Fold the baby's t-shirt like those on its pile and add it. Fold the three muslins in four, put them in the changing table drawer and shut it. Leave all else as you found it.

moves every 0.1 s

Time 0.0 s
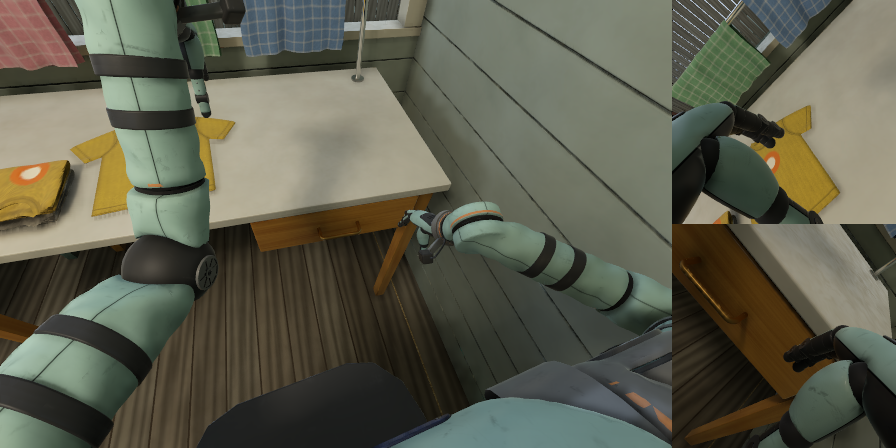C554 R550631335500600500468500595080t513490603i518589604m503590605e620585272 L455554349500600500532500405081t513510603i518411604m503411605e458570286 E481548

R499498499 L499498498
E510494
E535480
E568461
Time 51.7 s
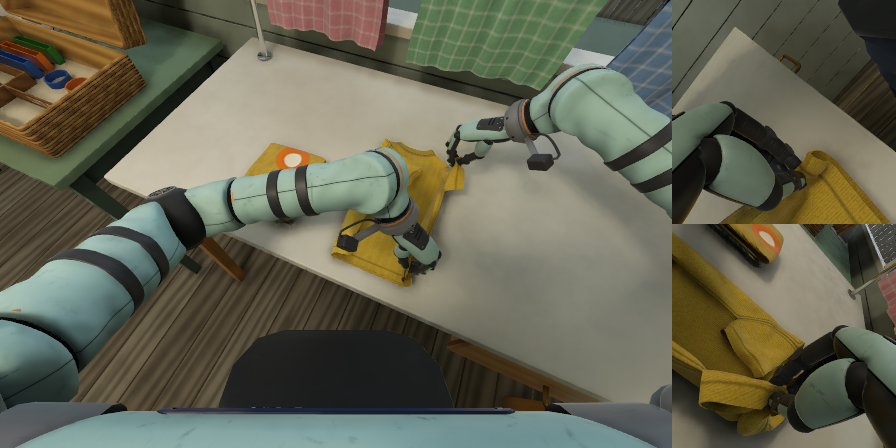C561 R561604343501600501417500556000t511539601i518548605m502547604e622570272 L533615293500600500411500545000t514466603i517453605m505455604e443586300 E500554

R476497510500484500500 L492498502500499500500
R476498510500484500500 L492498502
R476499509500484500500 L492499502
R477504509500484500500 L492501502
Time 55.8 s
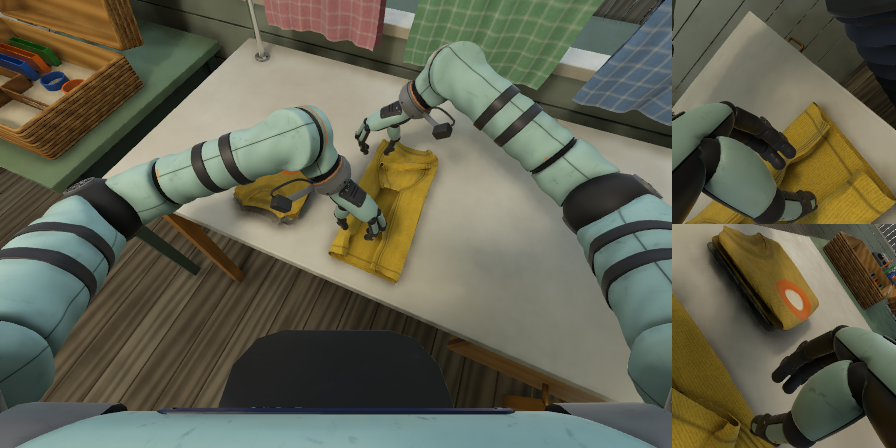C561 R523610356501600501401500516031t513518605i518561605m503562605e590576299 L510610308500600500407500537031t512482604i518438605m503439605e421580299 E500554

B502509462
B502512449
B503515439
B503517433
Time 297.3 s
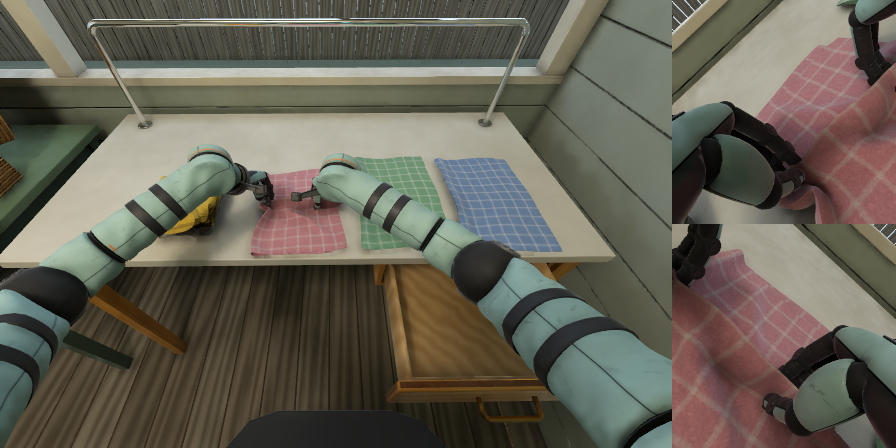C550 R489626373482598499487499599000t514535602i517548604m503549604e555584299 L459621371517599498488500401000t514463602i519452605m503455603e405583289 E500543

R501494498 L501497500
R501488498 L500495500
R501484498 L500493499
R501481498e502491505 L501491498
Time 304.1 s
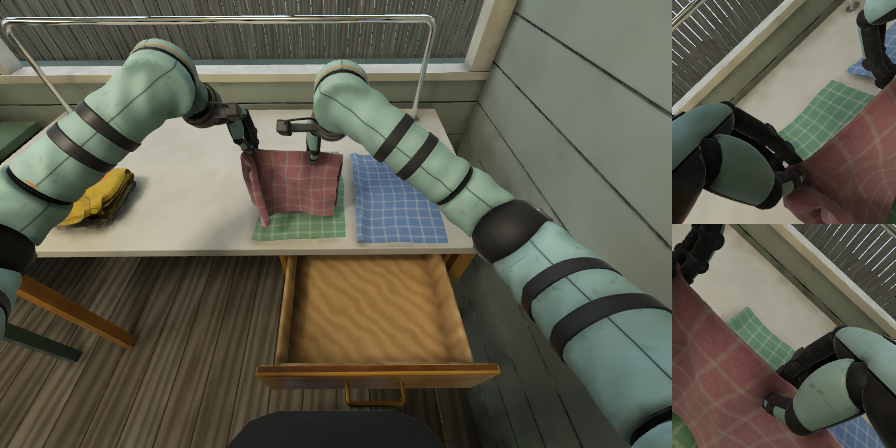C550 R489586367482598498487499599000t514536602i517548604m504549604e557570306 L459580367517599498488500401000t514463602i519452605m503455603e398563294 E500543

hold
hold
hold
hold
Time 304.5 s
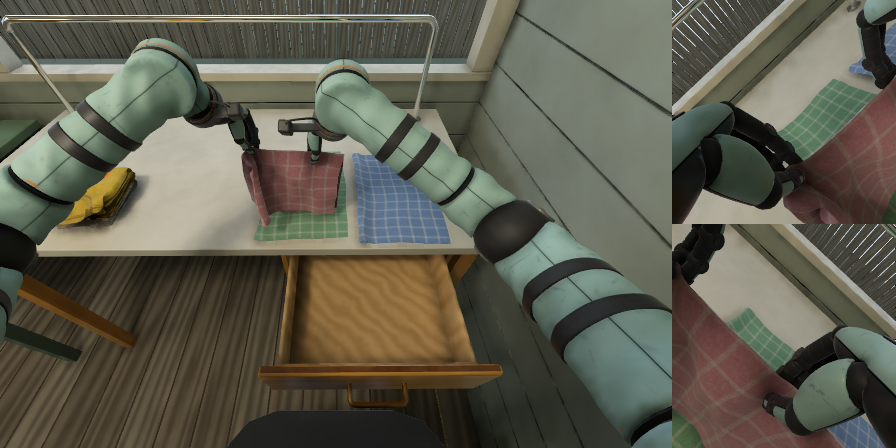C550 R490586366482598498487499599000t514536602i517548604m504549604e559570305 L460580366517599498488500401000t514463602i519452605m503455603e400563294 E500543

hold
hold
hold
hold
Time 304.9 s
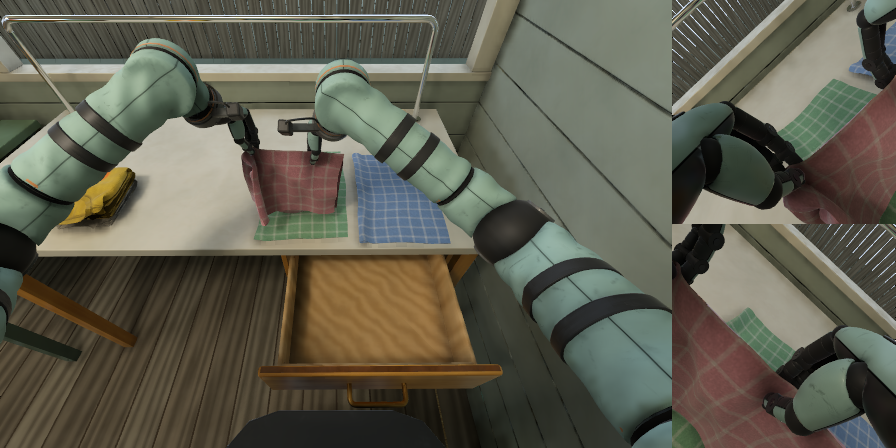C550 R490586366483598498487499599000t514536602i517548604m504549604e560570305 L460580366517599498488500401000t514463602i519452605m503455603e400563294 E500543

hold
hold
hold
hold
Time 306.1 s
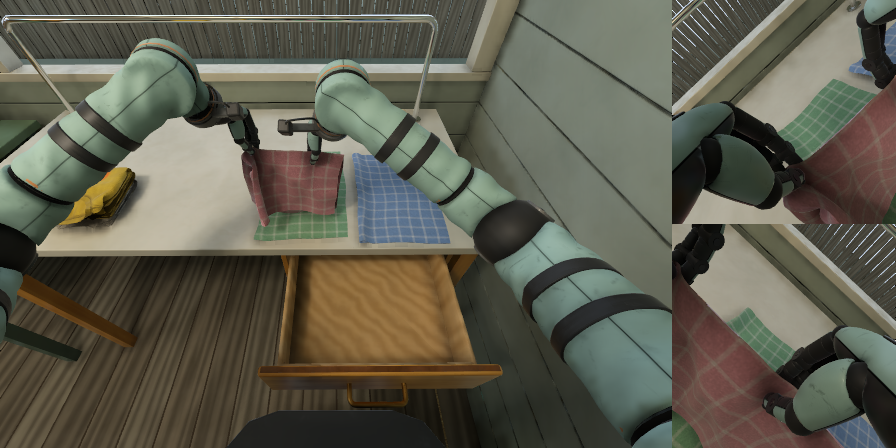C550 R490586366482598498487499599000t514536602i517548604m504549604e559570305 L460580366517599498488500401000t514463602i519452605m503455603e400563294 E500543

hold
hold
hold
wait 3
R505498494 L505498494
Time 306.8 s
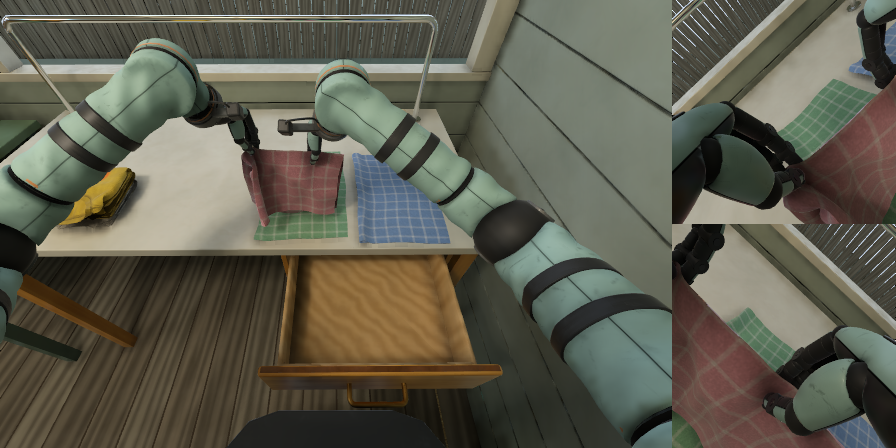C550 R490586366482598498487499599000t514536602i517548604m504549604e559570305 L460580366517599498488500401000t514463602i519452605m503455603e400563294 E500543

R510498488 L510498488
R515498482 L514498482
R518498478499500500500 L517498478
R520499476 L520498476499500500500
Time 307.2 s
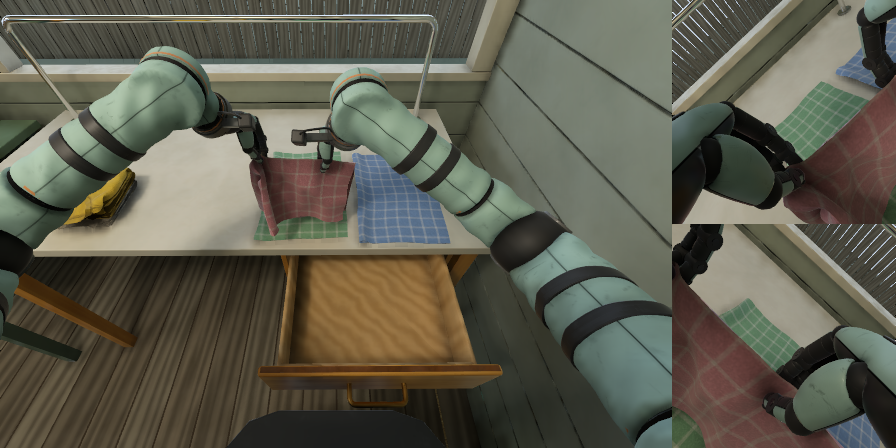C550 R495586360482598498487499599000t514536602i517548604m504549604e566573304 L465580360517599498488500401000t514463602i519452605m503455603e400562294 E500543

R521499474498501499500 L521499475498500500500
R521499473 L521499474498500500500
R521499473498500499500 L521499474498501500500
R521499474497500499500 L521499474498501500500
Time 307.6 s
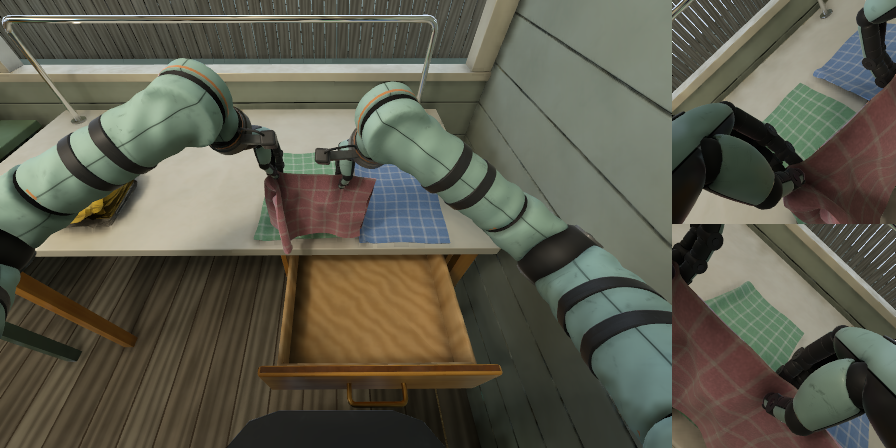C550 R505586347483599496488502599000t514536602i517548604m504549604e576577301 L475580347517598496488498401000t514463602i519452605m503455603e401561295 E500543

R521499474497500500500 L521499474498500500500
R521499473497500500500 L521499474497500500500
R521500474497500499500 L521499474
R522501474496500499500 L522501474497501500500
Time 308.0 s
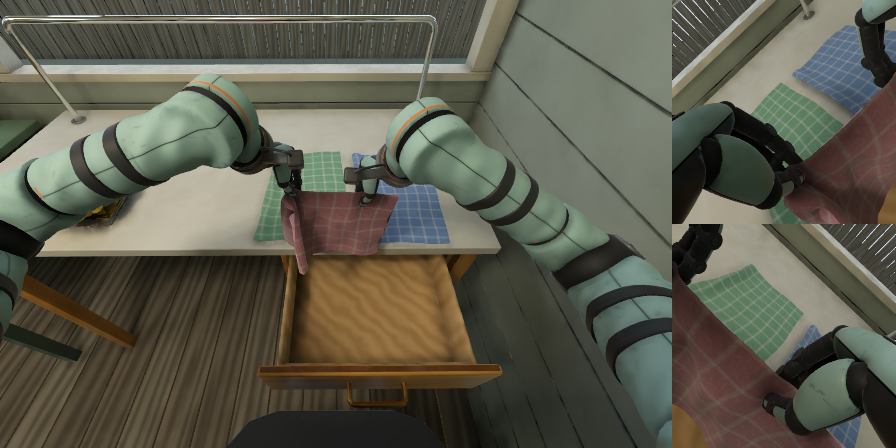C550 R514586336484598493488505599000t514536602i517548604m504549604e587577298 L484581336517598493488495401000t514463602i519452605m503455603e404558298 E500543

R523502474496500500500 L523502474496501501500
R524504474496500499500e525502486 L524504474496500501500e518498510
R524506474495500499500 L523506474496500500500e519500509
R520508474495500499500 L521507474496500500500e516500508
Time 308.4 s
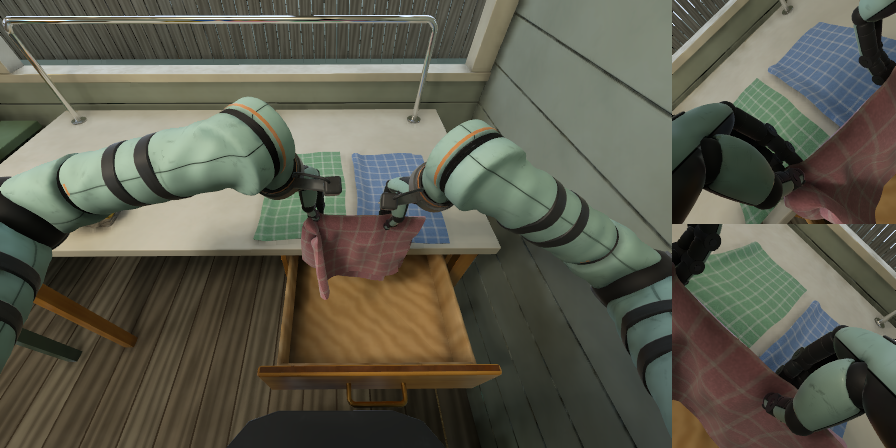C550 R524589325484598487488511599000t514536602i517548604m504549604e598577292 L494584325516598487487489401000t514463602i519452605m503455603e411557302 E500543

R516509475495500499500 L517508475496500500500
R512510475495500499500 L511510475495500500500
R507512475495500499500 L506512475495500501500
R504516475495500499500 L504516476496500501500
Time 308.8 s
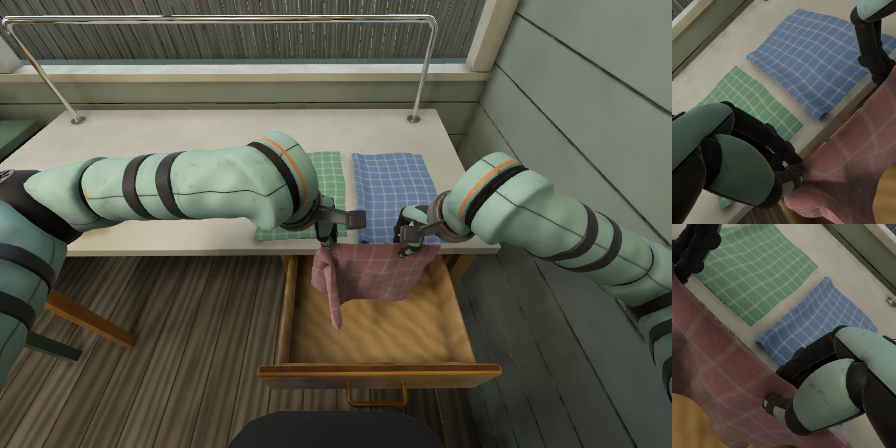C550 R529595314485597481488518598000t514536602i517548604m504549604e605577286 L499589314515597481488482402000t514463602i519452605m503455603e415556304 E500543

R503520476495500500500e506515486 L504520476496500500500
R503523477496500500500e504520483 L503523477496500500500
R503525478496500499500e503520483 L503525478496500500500
R502526480495500499500 L502526479495500500500
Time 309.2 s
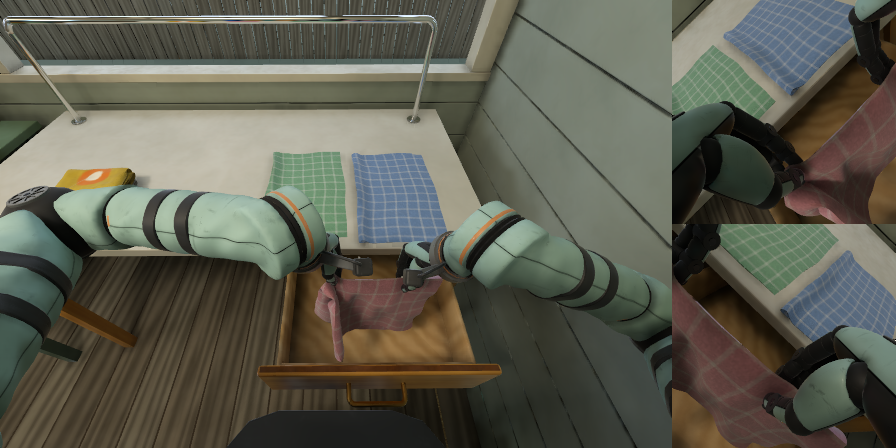C550 R531606304485596475489524596000t514536602i517548604m504549604e608585279 L500600304515596475488476404000t514463602i519452605m503455603e417562304 E500543

R501527482495500499500 L501527482495500501500e503524495
R501527484496499499500 L501527484496500501500
R500527485496499499500 L500527485496500501500
R500526487496500499500 L500527487496501500500
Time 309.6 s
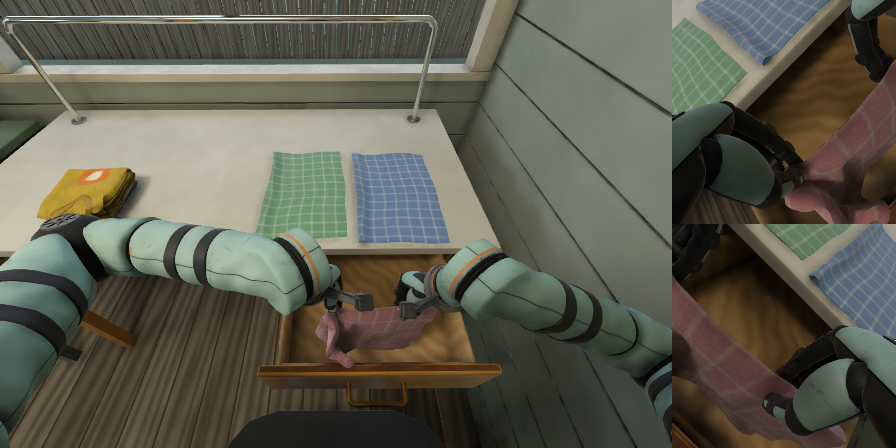C550 R531617298487594469488530595000t514536602i517548604m504549604e608593271 L501611298513594469489471405000t514463602i519452605m503455603e418572301 E500543

R499525489496500500500e497519481 L499525489496501500500
R499520492497500500500 L499520492497500500500
R499514495 L499514494498500500500
R499507497 L499507497
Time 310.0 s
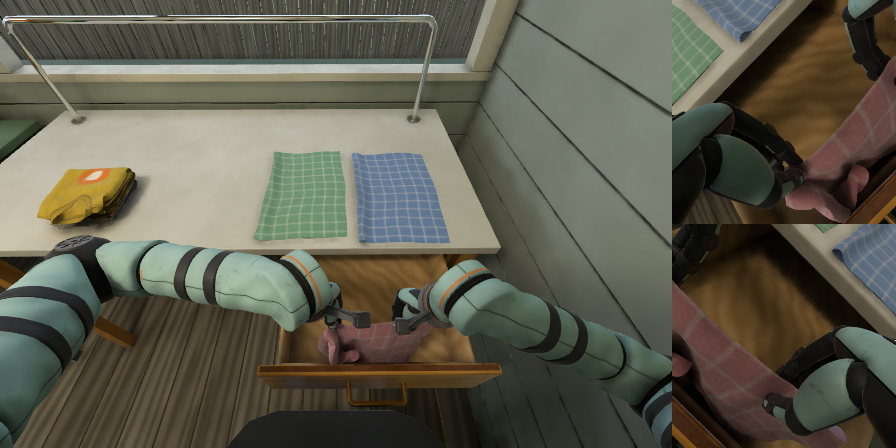C550 R531627295487593465488534593000t514536602i517548604m504549604e607599265 L500621295513592464488466407000t514463602i519452605m503455603e418579298 E500543

hold
hold
hold
hold
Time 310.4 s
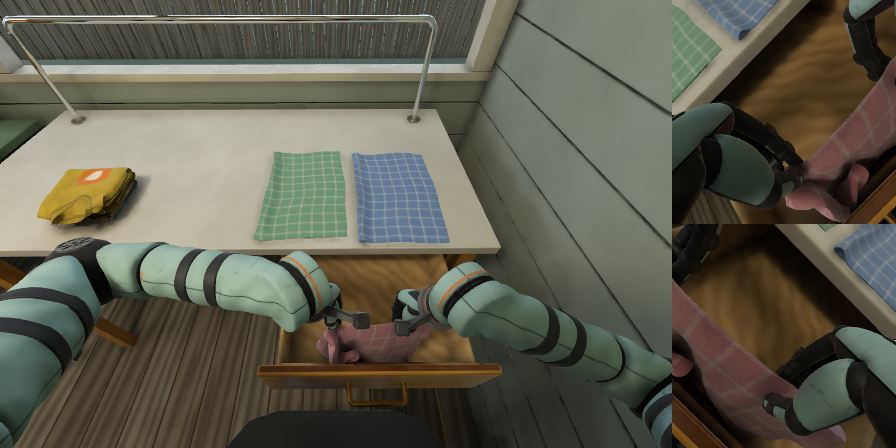C550 R531627295487593465488534593000t514536602i517548604m504549604e607600264 L500621295513593464488466407000t514463602i519452605m503455603e418580297 E500543

hold
R499498499 L499498499
hold
hold
R499499500
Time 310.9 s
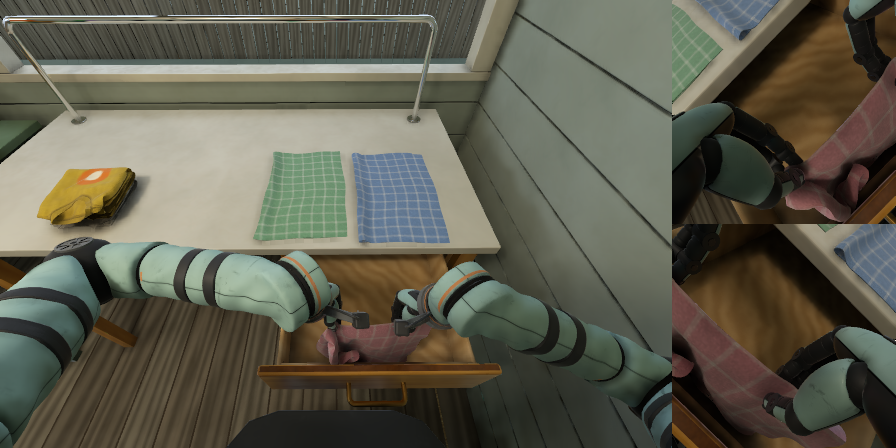C550 R531627295487593465488534593000t514536602i517548604m504549604e607600264 L500621295513593464488466407000t514463602i519452605m503455603e418580298 E500543

hold
hold
hold
hold
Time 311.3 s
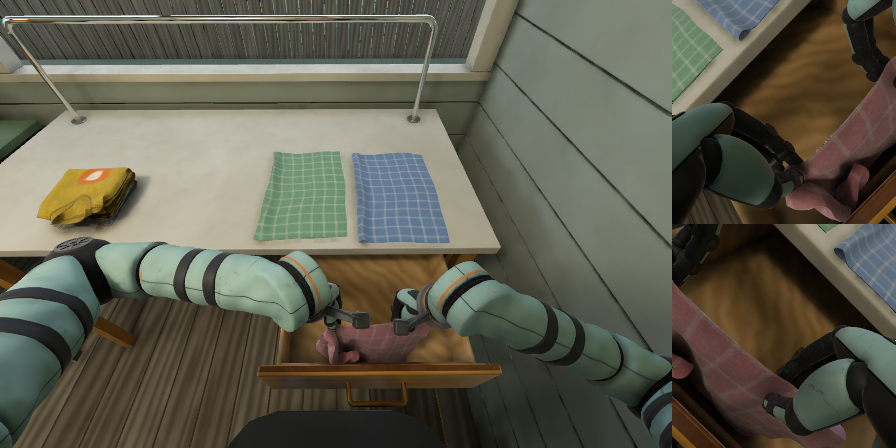C550 R531627295487593465488534593000t514536602i517548604m504549604e607600264 L500621295513593464488466407000t514463602i519452605m503455603e418580298 E500543

hold
hold
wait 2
R500494501 L499495501
R500489503 L499490504501500500500
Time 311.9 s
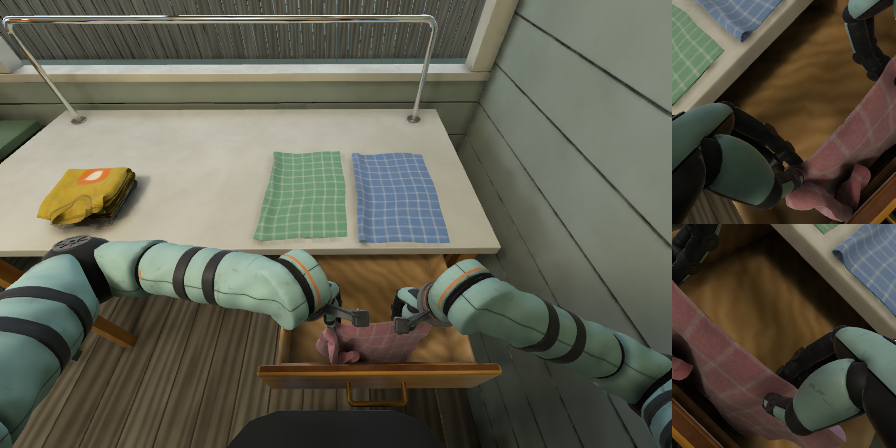C550 R531626295487593465488534593000t514536602i517548604m504549604e607599265 L500620295513593465488466407000t514463602i519452605m503455603e417579298 E500543

R499486506501500500500 L500487507
R499483510502500499500 L500486509502500500500
R500482512503500499500 L499486512503500500500e499494502
R500483514504500499500 L499488514503500500500
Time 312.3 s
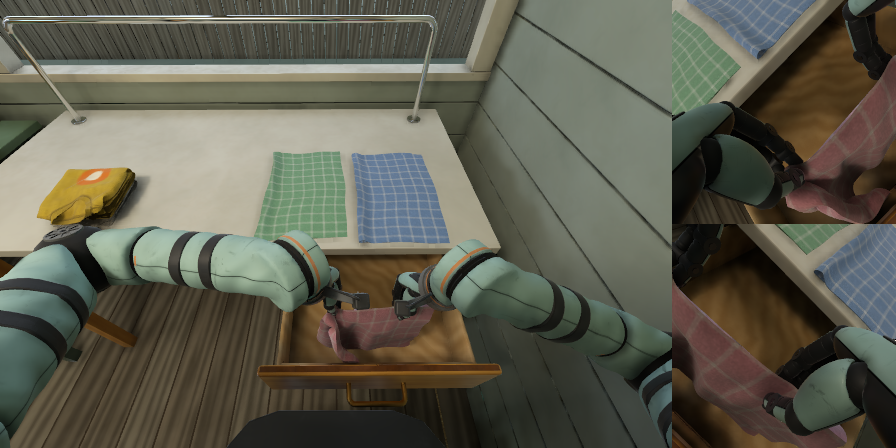C550 R531619300488594468489531594000t514536602i517548604m504549604e607595271 L500615300513594468488469406000t514463602i519452605m503455603e417575299 E500543

R500485515504500499500 L500492515504499499500
R500487516504499499500e495496509 L500495516505500499500
R500489517505499498500 L499497516505500500500
R500491516505500498500 L499498516505500500500
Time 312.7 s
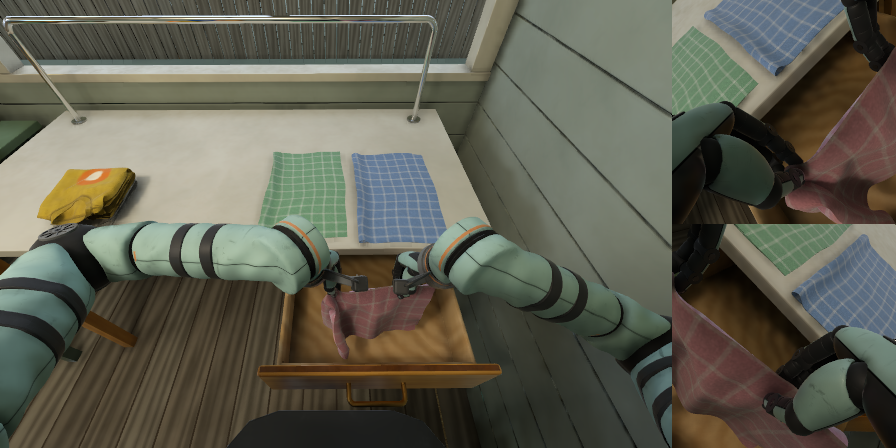C550 R531615308490596474489525596000t514536602i517548604m504549604e605592275 L500613308514596474488476404000t514463602i519452605m503455603e417575299 E500543

R500493513505499498500 L500498513504500499500
R500495509504499498500 L500499510503500499500
R500497504 L499499505
R500498501
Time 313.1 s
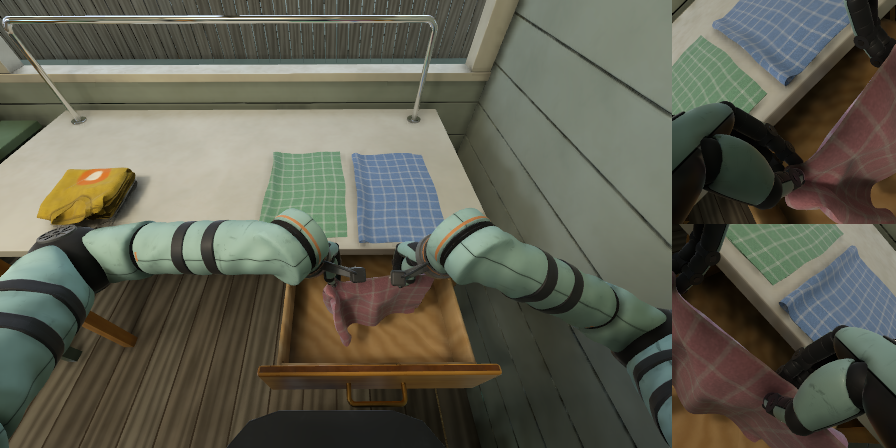C550 R531613312492597478488521597000t514536602i518548604m504549604e604591277 L500613312515596477487479403000t514463602i519452605m503455603e416575299 E500543

hold
hold
hold
hold
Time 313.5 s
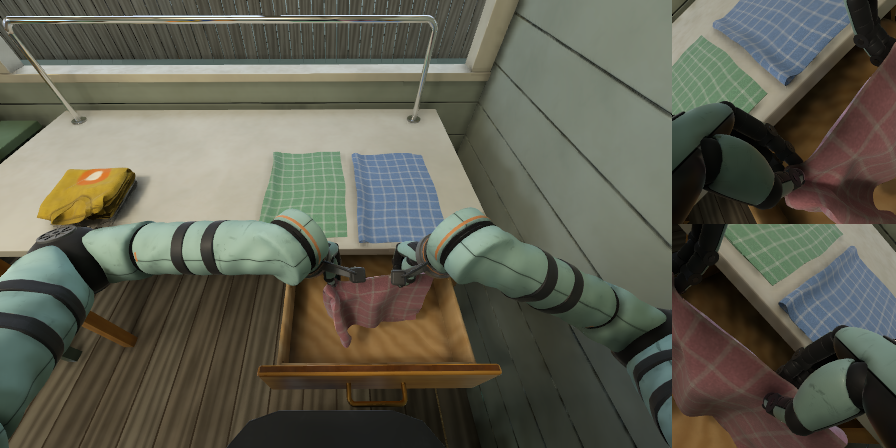C550 R531613312492597478488521597000t514536602i517548604m504549604e604591277 L500614312515596477488479403000t514463602i519452605m503455603e416575299 E500543

hold
hold
hold
hold
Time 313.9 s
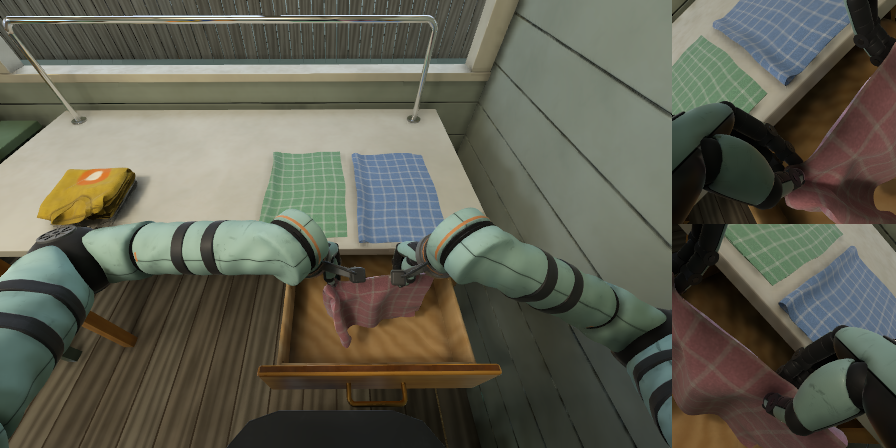C550 R531613312492597478488521597000t514536602i517548604m504549604e604591277 L500614312515596477488479403000t514463602i519452605m503455603e416575299 E500543

hold
hold
hold
hold
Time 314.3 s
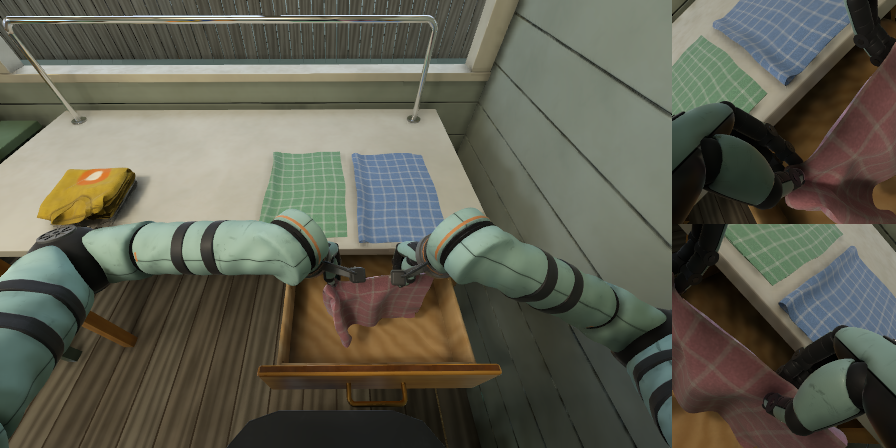C550 R531613312492597478488521597000t514536602i517548604m504549604e604591277 L500614312515596477488479403000t514463602i519452605m503455603e416575299 E500543

hold
hold
hold
hold
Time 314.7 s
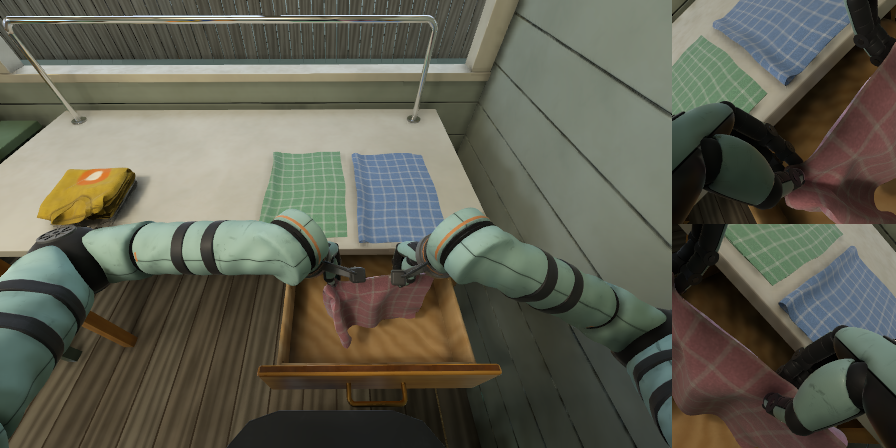C550 R531613312492597478488521597000t514536602i518548604m504549604e604591277 L500614312515596477488479403000t514463602i519452605m503455603e416575299 E500543

hold
hold
hold
hold
hold
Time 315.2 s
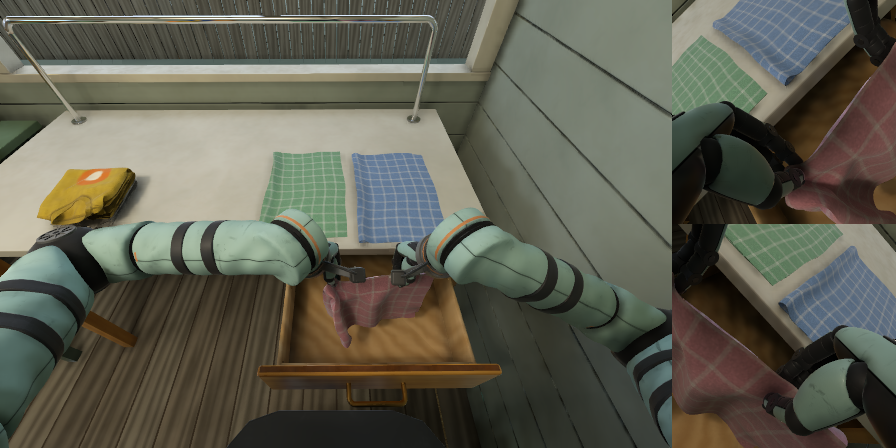C550 R531613312492597478488521597000t514536602i518548604m504549604e604591277 L500614312515596477488479403000t514463602i519452605m503455603e416575299 E500543

hold
R495503498500500501500 L495501498
R489507498500500502500 L490504497
R485510497499501502500 L486506497
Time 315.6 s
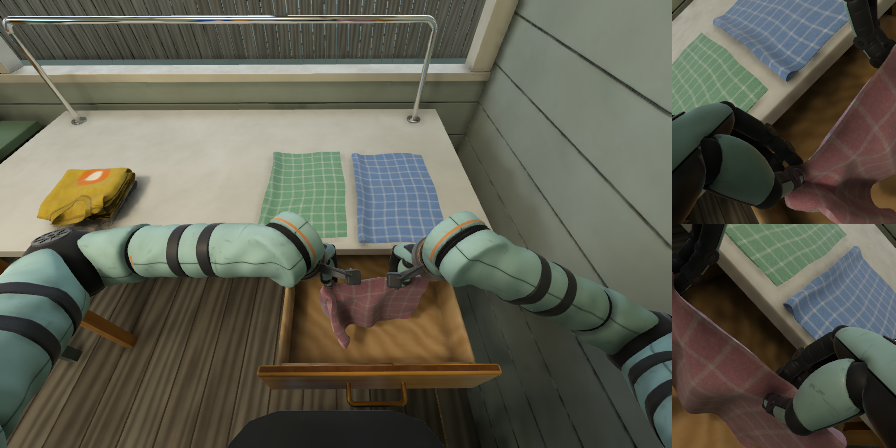C550 R529615312491597478488521597000t514536602i517548604m504549604e603593277 L498615312515596477488479403000t514463602i519452605m503455603e414576298 E500543

R483513496499501503500 L483508497499500500500
R484515495499501503500 L483509496
R486514495498501502500 L486508495498500500500
R489512495497500502500e490512495 L490507495497500501500
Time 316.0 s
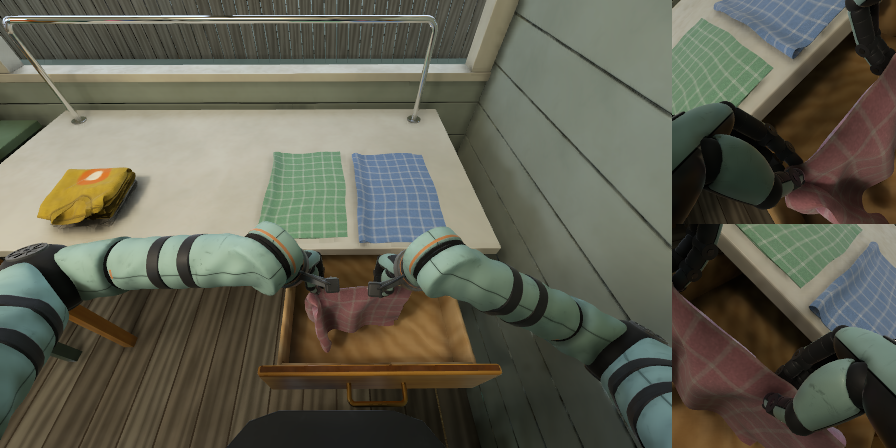C550 R522622310487596475489523597000t514536602i517548604m504549604e598598276 L492619310515596475487477403000t514463602i519452605m503455603e408578293 E500543

R493510494497500501500 L493507494497500501500
R498509491497500500500 L498506491497500500500
R502507487496500500500 L502505487496500500500
R505505483495500500500 L505504482495500501500
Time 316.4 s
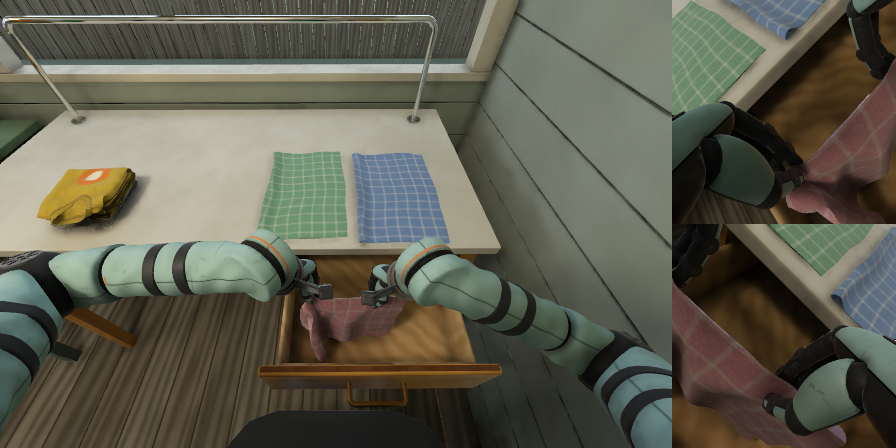C550 R521626306486594470488528595000t514536602i517548604m504549604e597601273 L490622307514594471488472405000t514463602i519452605m503455603e406580292 E500543

R507504481495500499500 L508503480494500501500
R509502481495500499500 L510501482495500501500
R511500483495500500500 L511500483495500501500
R513500485496500500500 L513500485496500501500e515505505
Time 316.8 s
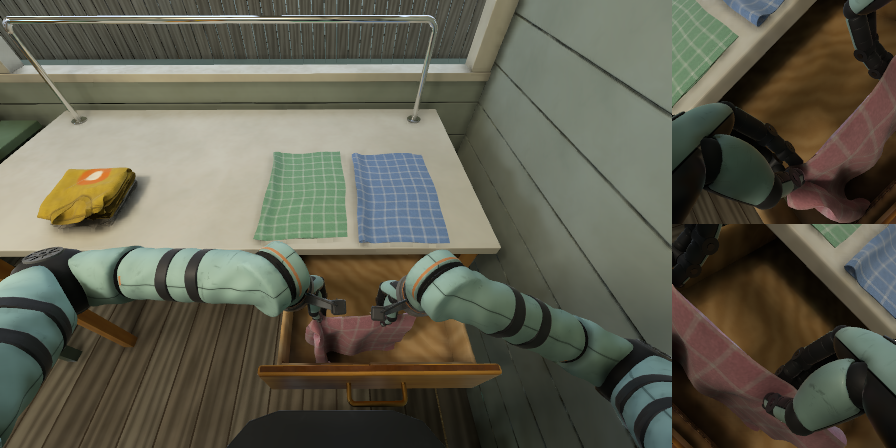C550 R525628299487592463489535593000t514536602i517548604m504549604e601601270 L494623299513592463488464407000t514463602i519452605m503455603e411580294 E500543

R516500487496500499500 L516500487497500500500
R517499488497500499500 L518500488497500500500
R517499490498500500500e514497486 L518499490497500500500
R515499492498500500500e512498487 L514499492
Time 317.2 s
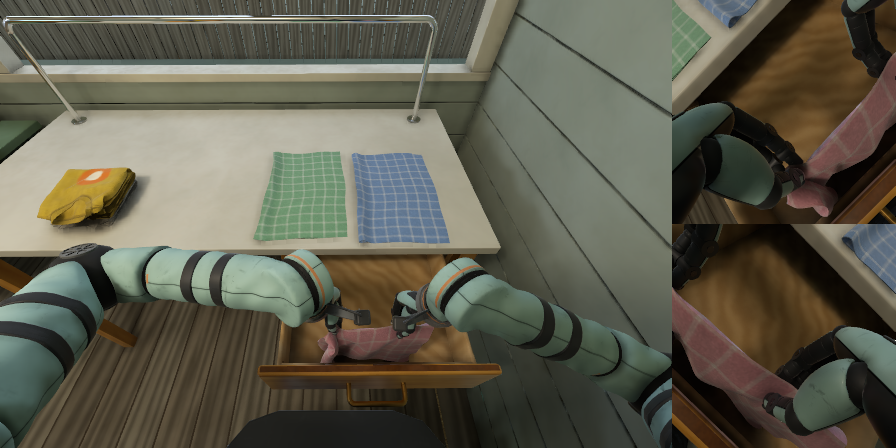C550 R532628294487590459489539591000t514536602i517548604m504549604e608599264 L501624294512590459489460409000t514463602i519452605m503455603e419582297 E500543

R511499494 L510499494
R505499497 L506498497
R501499499
hold
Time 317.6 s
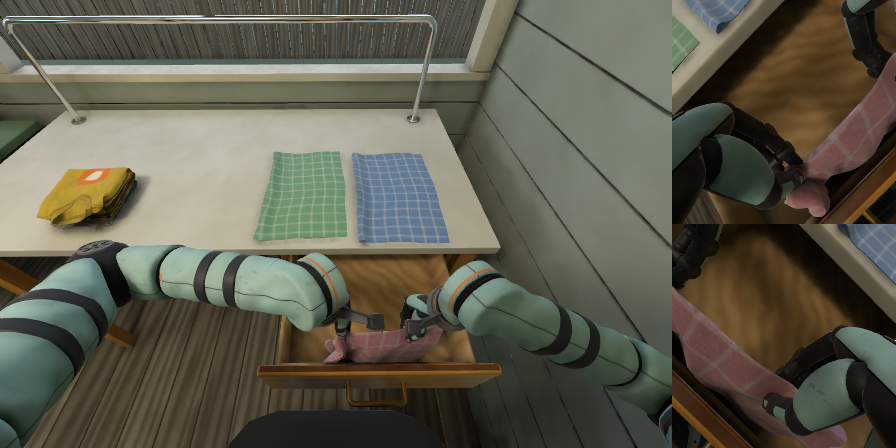C550 R535628292487590458489540591000t514536602i517548604m504549604e610598262 L504624292512590458489460409000t514463602i519452605m503455603e422582298 E500543

hold
hold
hold
hold
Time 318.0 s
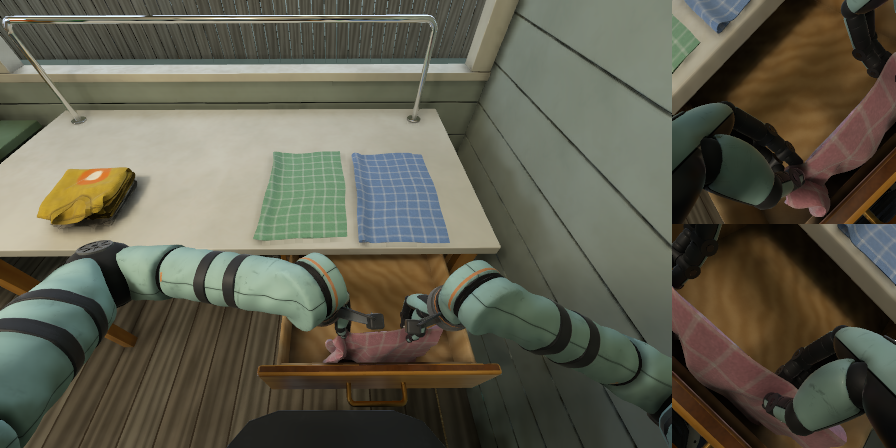C550 R535628292487590458489540591000t514536602i517548604m504549604e610598262 L504624292512590458489460409000t514463602i519452605m503455603e422582298 E500543

hold
hold
hold
hold
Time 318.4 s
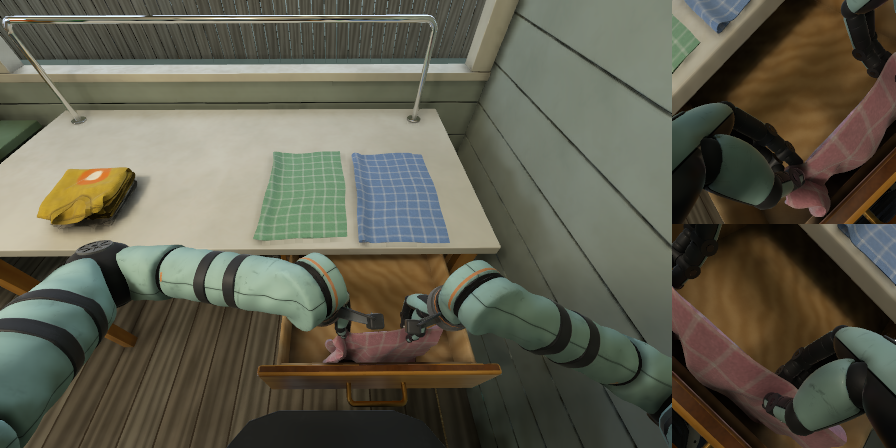C550 R535628292487590458489540591000t514536602i517548604m504549604e610598262 L504624292512590458489460409000t514463602i519452605m503455603e422582298 E500543

hold
hold
hold
hold
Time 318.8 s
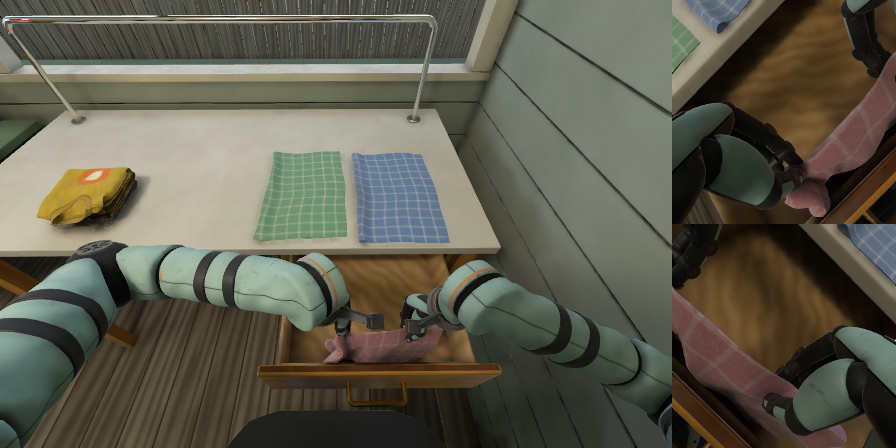C550 R535628292487590458489540591000t514536602i517548604m504549604e610598262 L504624292512590458489460409000t514463602i519452605m503455603e422582298 E500543

hold
hold
hold
R500502501 L500503500
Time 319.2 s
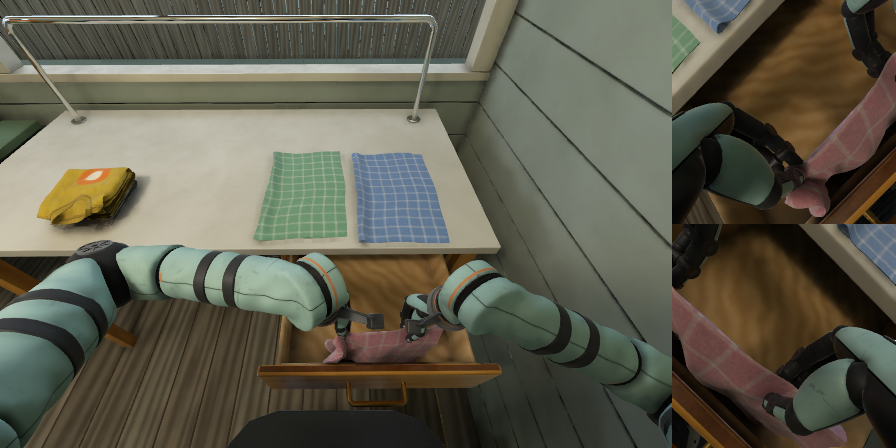C550 R535628292487590458489540591000t514536602i517548604m504549604e610598262 L504624292512590458489460409000t514463602i519452605m503455603e422582298 E500543

R501507503501500500500 L501507502501500500500
R502511505502500500500 L501510505502500500500
R502513508503500500500 L501513508503500500500
R501513512504500500500 L500514512504500500500
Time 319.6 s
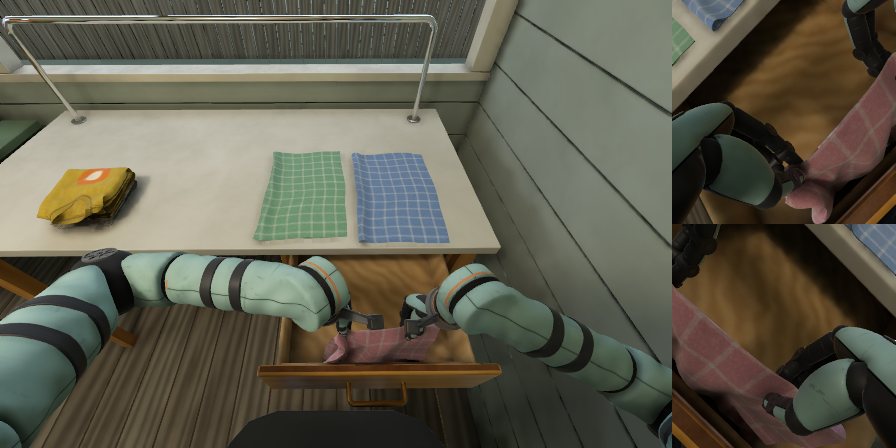C550 R536633295487591460489538592000t514536602i517548604m504549604e610600259 L505629295512591461489462408000t514463602i519452605m503455603e422585296 E500543

R500513515505500500500 L500514515505500499500
R499513516505500501500 L500513517505500499500
R499513517505500501500 L499513517505500499500
R500512517505500500500 L499513517505500499500
